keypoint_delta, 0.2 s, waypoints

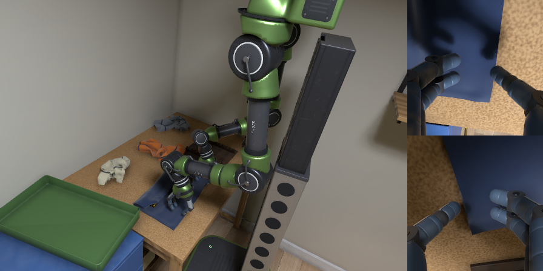R 110 896 1032, -7 100 4, -86 -8 50, 34, tips 0 -26 145, 12 25 146, -12 25 146. L 7 896 829, -7 100 4, 87 8 -49, 34, tips 0 26 145, 12 -25 146, -12 -25 146. Base. Camera 939, 7 52 85, 99 -13 0

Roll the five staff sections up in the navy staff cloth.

R499505499507501498499501502t500500500i500501500m500500500 L502505499506501497498501502t500500500i500500500m500499500 B500500500
